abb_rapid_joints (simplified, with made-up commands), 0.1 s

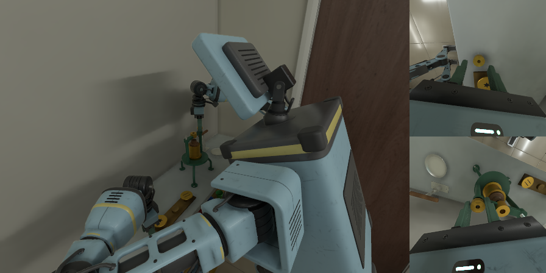R joints 130 30 -87 86 -78 101 -161, 537 -152 263, 1 0 -100, -62 78 0, 31. L joints 101 71 -86 127 -99 86 137, 388 320 54, 0 0 -100, 99 -15 0, 46. Torso joints 427. Base. Camera -58 530 636, 58 -70 -43, -78 -63 -3
T_ROB_R: MoveAbsJ [129.7,29.6,-86.7,85.7,-77.7,101.4,-160.7], v10, fine, tool0;
T_ROB_R: g_MoveTo 30.7;
T_ROB_L: MoveAbsJ [101.3,70.7,-86.4,126.6,-98.9,85.6,137.2], v10, fine, tool0;
T_ROB_L: g_MoveTo 46.3;
Set_torso [427.0];
Set_base [0.0,0.0,0.0];

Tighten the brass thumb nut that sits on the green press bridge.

T_ROB_R: g_MoveTo 23.7;
Set_base [0.1,0.0,0.0];
